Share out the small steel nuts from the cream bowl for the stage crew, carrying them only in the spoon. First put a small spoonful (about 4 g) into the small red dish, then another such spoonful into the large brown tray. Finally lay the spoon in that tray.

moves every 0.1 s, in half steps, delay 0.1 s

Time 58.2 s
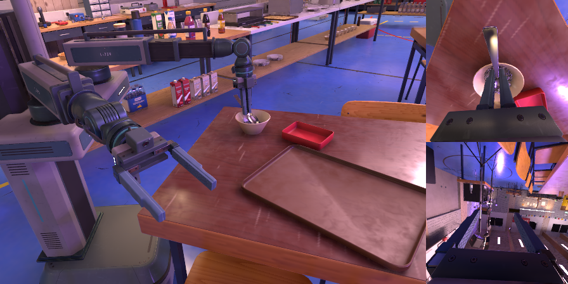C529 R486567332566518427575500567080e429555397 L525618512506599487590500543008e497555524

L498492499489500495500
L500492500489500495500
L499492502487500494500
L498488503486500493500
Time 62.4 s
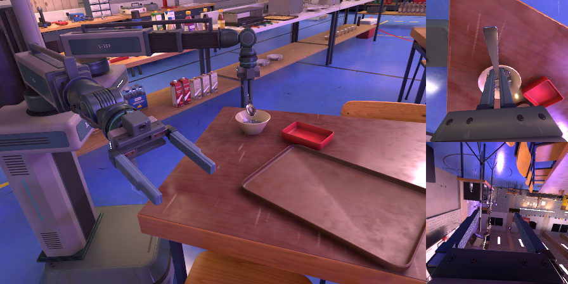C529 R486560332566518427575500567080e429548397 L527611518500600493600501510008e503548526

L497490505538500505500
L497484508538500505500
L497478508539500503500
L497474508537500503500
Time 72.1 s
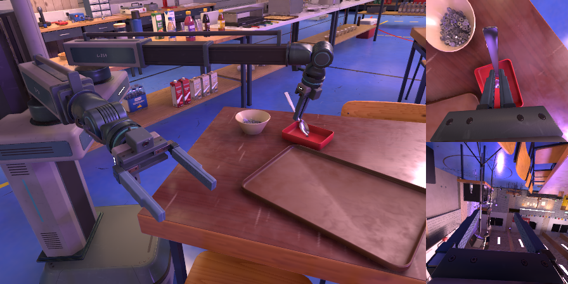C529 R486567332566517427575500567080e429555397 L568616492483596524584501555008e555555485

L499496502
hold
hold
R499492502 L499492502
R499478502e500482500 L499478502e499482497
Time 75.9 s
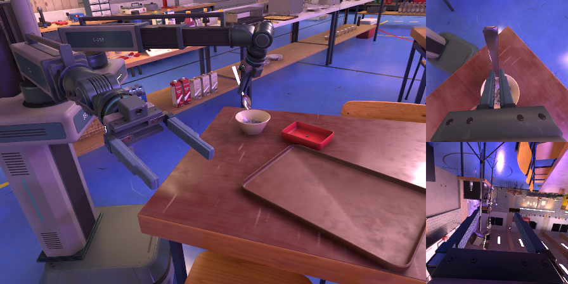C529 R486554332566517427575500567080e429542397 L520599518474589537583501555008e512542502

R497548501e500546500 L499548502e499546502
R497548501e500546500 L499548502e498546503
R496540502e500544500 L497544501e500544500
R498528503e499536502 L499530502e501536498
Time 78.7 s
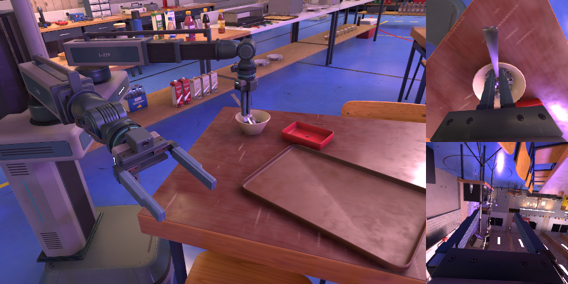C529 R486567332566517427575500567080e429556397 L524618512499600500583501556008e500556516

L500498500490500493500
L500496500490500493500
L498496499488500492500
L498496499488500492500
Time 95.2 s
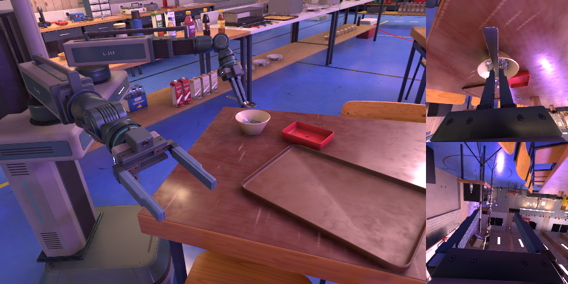C529 R486567332566517427575500567080e429555397 L522608514530584454583500555008e478555543

hold
R497492501 L500494500
R497480501e500484500 L500480500e500484500
R499466502e500470500 L497466501e500470500
R499460502e500464500 L497460501e497464501
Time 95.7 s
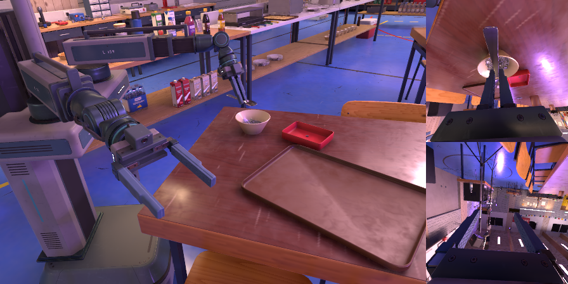C529 R486564332566517427575500567080e429554397 L522606514530584454583500555008e478554543

R499468502e500472500 L499468502e500472500
hold
hold
R497498501
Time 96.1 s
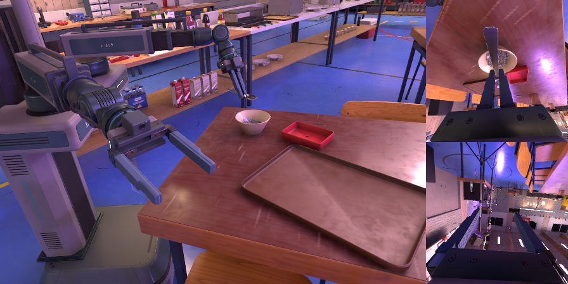C529 R486559332566518427575500567080e429548397 L522601514530584454583500555008e478548543

hold
hold
L499500502502504501500
L501504503505508503500
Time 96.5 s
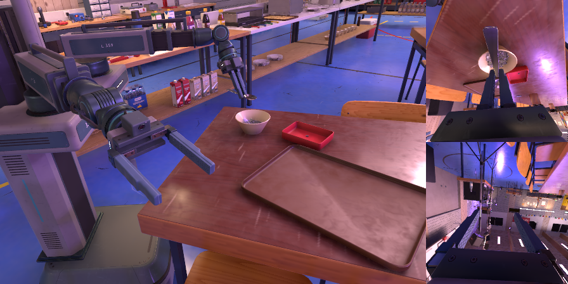C529 R486560332566517427575500567080e429548397 L522601514530584454583500555008e478548543

L503512507513514506500
L506518509518518510500
L508522510524522512500
L508522510525524513500
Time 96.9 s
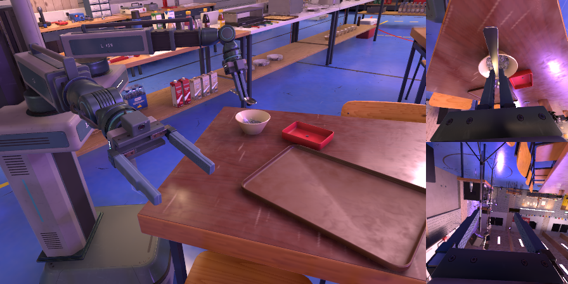C529 R486560332566517427575500567080e429548397 L523605515520589460589500545008e484548541

L506520509528522512500
L507520507529520510500
L504516505532516510500
L502512504534510511500
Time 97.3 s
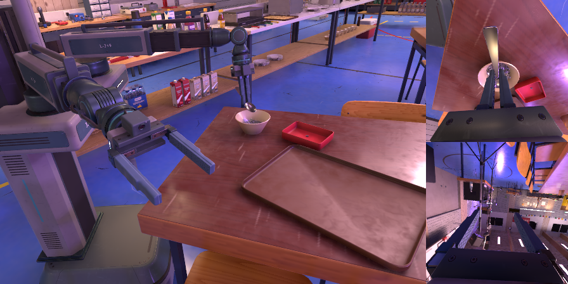C529 R486560332566518427575500567080e429548397 L525609517507597478595500531008e495548534

L499508502535506512500
L496502502536502511500
L495496504536500511500
L497490505536500511500
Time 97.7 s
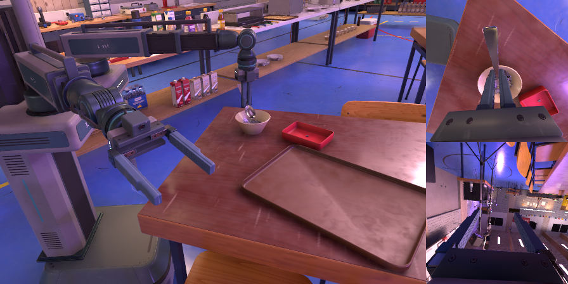C529 R486560332566518427575500567080e429548397 L525611517498600504596501527008e501548521

L498484506536500511500
L497480508536500511500
L497476508535500509500
L498474506530500509500
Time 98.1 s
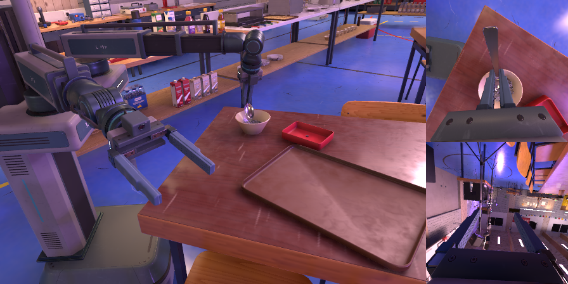C529 R486560332566518427575500567080e429548397 L524608519490595530596501527008e506548508

L498478503523500506500
L498484503514500505500
hold
L499496502502500501500
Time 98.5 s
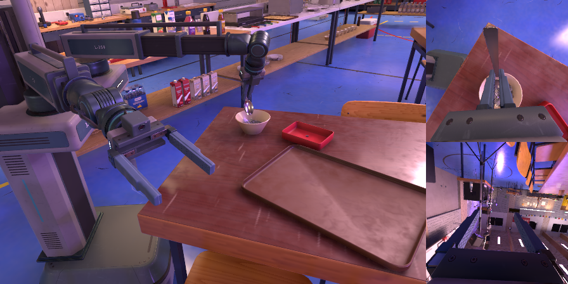C529 R486560332566518427575500567080e429548397 L524604519486589544596501527008e509548500

hold
hold
R499498502 L499500502
R499508502e500512500 L499508502e500512500
R499522502e500526500 L499524502e500526500
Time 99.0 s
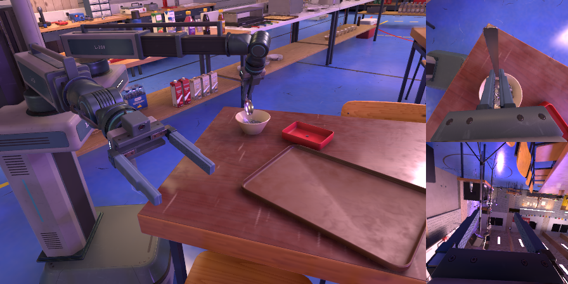C529 R486560332566517427575500567080e429548397 L525604519486589544596501527008e509548500

R499532502e500536500 L497534501e498536499
R499530502e500534500 L497532501e498534499
R497518501e500522500 L499520502e500522500
hold
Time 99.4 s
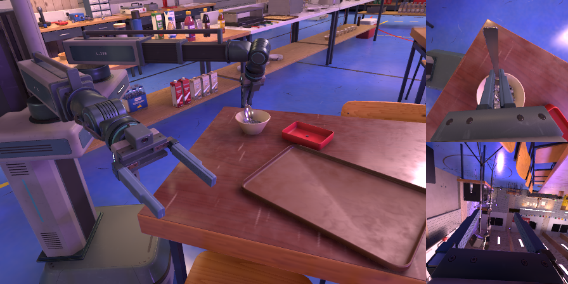C529 R486566332566517427575500567080e429555397 L524611519486589544596501527008e509555500

hold
L497496501
hold
L497498501498500499500
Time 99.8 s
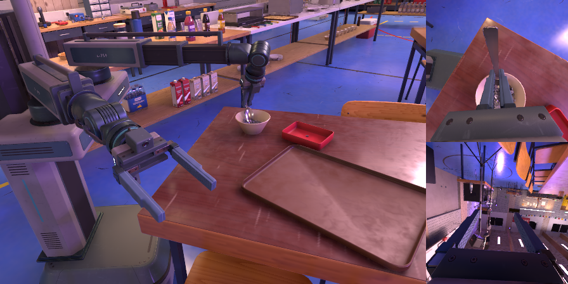C529 R486567332566517427575500567080e429556397 L525611519486589544596501528008e509556500

L500500500497500498500
L499504497494500498500
L501508496490500498500
L502510494486500495500
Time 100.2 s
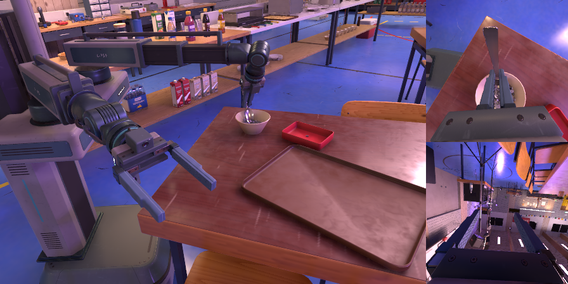C529 R486567332566517427575500567080e429556397 L525612519487590542596501528008e509556500

R498496503 L502512490485500494500
L504512488482500495500
L502510490482500495500
L502508490482500495500
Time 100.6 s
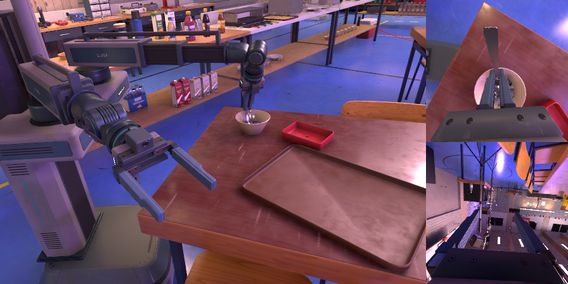C529 R486567332566517427575500567080e429556397 L525615517490594531596501527008e508556504

L501508488483500493500
L500506493483500493500
L501506496482500495500
L501506496482500495500
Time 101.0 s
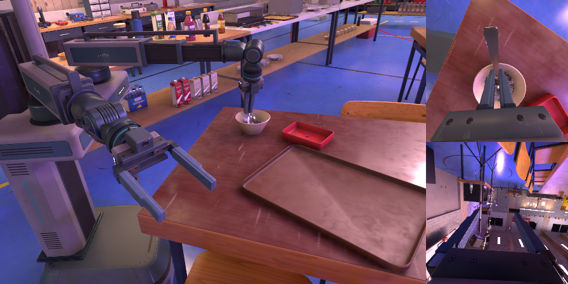C529 R486567332566518427575500567080e429555397 L526617514494598519596500527008e505555509

L501504496482500495500
L499502497483500496500
L499500497483500496500
L499500497486500495500
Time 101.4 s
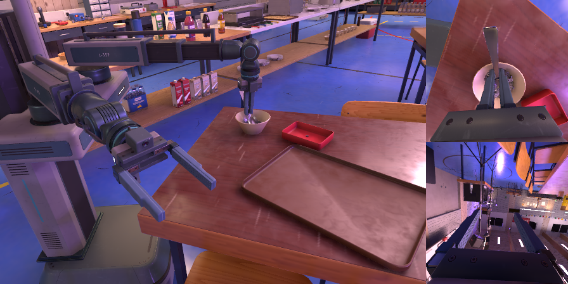C529 R486567332566518427575500567080e429555397 L526618513497600506596501527008e504555515

L498498499486500495500
L497498501486500495500
L498498499488500496500
L498496499488500496500
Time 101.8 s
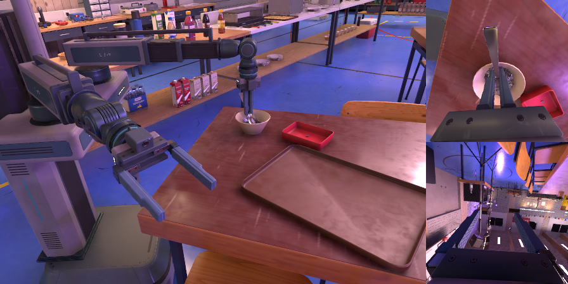C529 R486567332566518427575500567080e429555397 L526618513501600496596500527008e501555520

L500496500488500496500
L500496500486500495500
L499494497488500496500
L498494499488500496500
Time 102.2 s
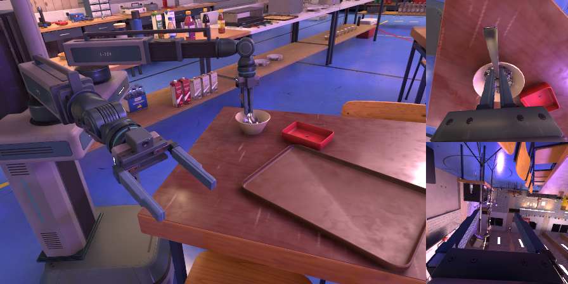C529 R486567332566518427575500567080e429555397 L527618513503599487596500527008e500555524

L500494500488500496500
L499492502486500495500
L497492501486500495500
L496490502486500495500
